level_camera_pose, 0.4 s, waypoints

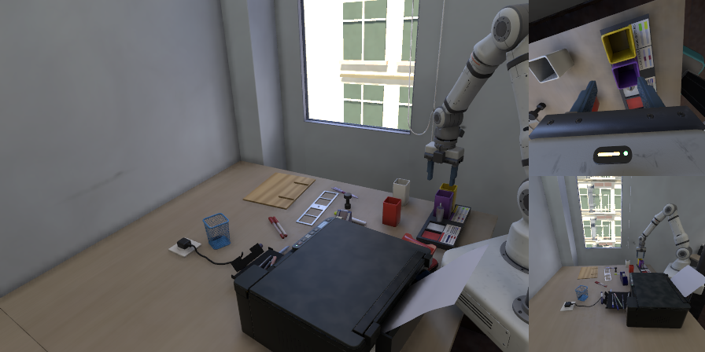R 548 632 1198, 0 100 1, 68 1 -73, 65. Base. Camera 785, -4 43 90, 100 9 0
R637658549500600501568501427065 B500500500

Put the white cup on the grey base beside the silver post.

R625653567500600501498501400065
